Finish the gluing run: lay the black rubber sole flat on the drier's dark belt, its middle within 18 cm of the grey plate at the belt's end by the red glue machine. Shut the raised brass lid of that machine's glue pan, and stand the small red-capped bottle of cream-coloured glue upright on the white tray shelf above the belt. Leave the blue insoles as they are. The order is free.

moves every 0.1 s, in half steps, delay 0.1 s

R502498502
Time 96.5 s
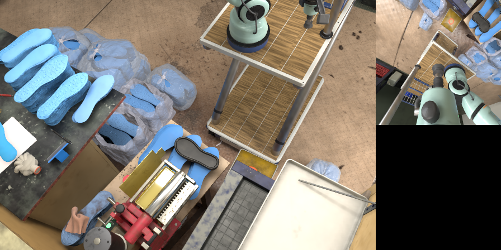C562 R567682417508600496405506470040e483630469

R503504495498504500500
R506510485494510501500
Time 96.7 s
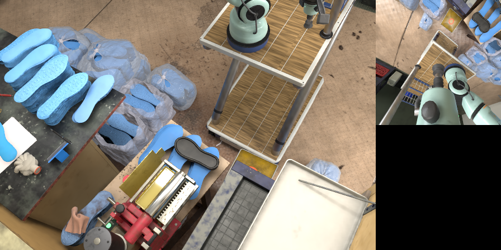C562 R567683417507600495404506472040e484629470

R510520472490518502500
R512532462486526502500
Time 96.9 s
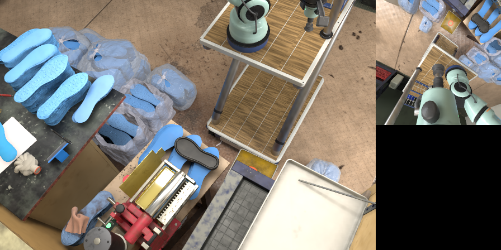C562 R568685414507599492403505478040e487627471

R511538454482530503500
R509542454482532501500
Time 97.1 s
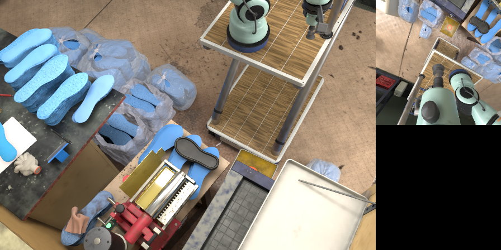C562 R569689409504599485401502489040e494624473

R504548457484534500500
R500550460486534500500e565476512
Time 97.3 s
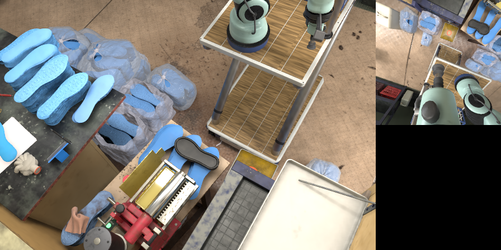C562 R570695404501598479400502502040e501621475

R494552462486534498500
R489556465487534496500
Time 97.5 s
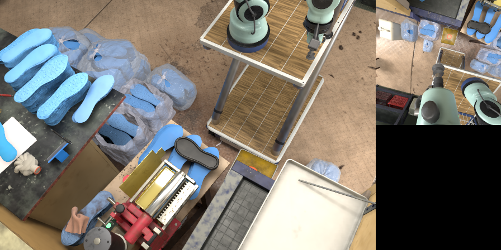C562 R569701399499596474401503515040e509618476

R483562468489534496500
R479568471491534495500
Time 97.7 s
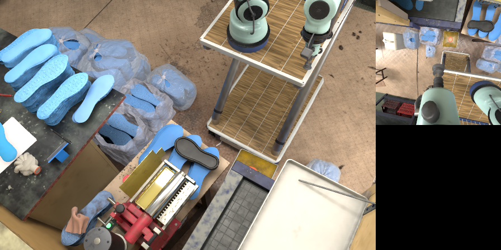C562 R567708395497595470404505527040e518616477

R474572474495536495500
R468572478497536494500
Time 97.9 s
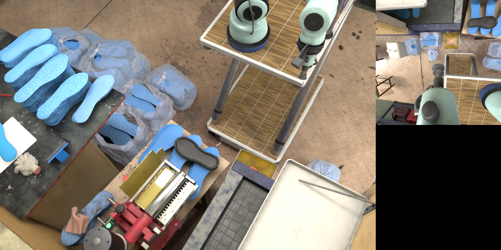C562 R564716392494595469409508540040e532615477

R461574482497534494500
R453578485497536494500
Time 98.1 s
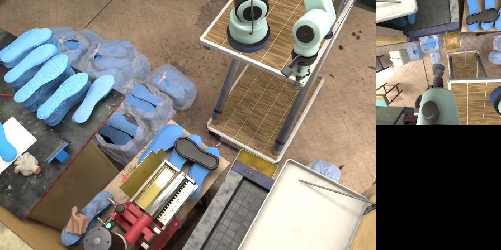C562 R560725390492595469415510552040e550616476

R448584488497536494500
R445586494499534494500
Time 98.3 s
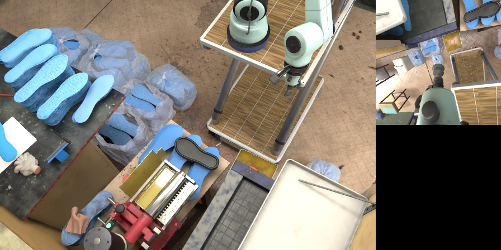C562 R554734388490595470424512563040e563619469

R441586499499534496500
R438584501497534496500
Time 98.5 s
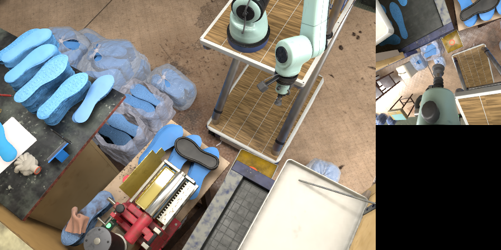C562 R547744388488595471433514573040e569623459

R436584506497532494500
R437582510497532494500
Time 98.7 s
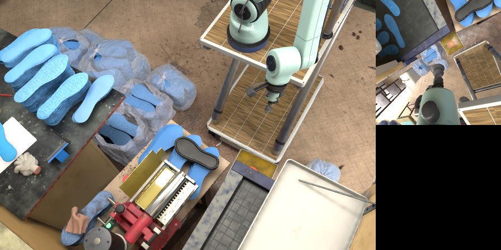C562 R540754388486595472443516581040e570628447

R437580510497534494500
R437580510497536494500
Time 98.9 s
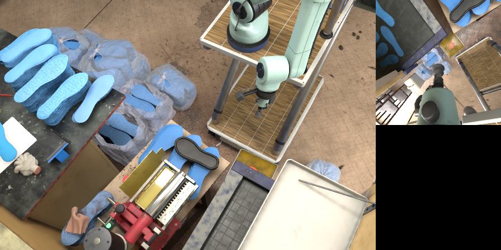C562 R533763389484595473454518587040e569633436

R435580510497536494500
R437580510497534494500e450562398
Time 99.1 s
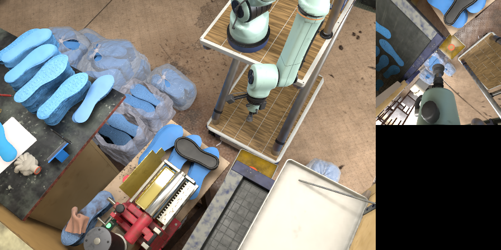C562 R526772390483595474467519593040e566640424

R436580508497534494500e441566404
R434580508497536494500e436570411
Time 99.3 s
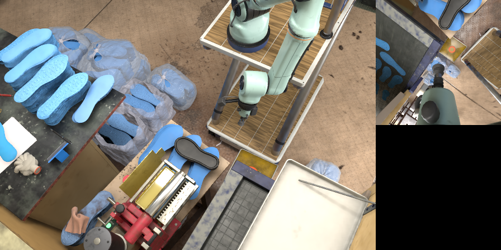C562 R519782390481595475480521596040e560647413

R435580510495536495500e433574419
R437580510495536497500e428578428
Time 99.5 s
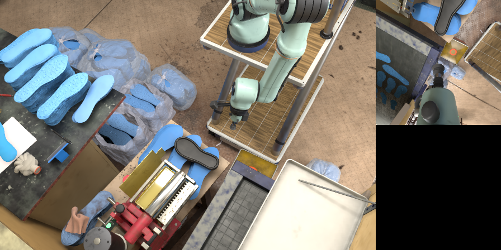C562 R511791391480595477495523597040e552656404

R437580510495536497500e424578437
R435580510495536495500e421580445
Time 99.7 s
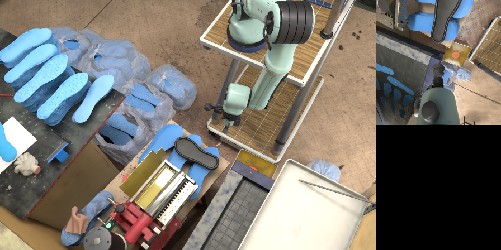C562 R504800392478595478509524597040e544664397

R437580510495534495500e420580455
R437580510495534497500e420580464
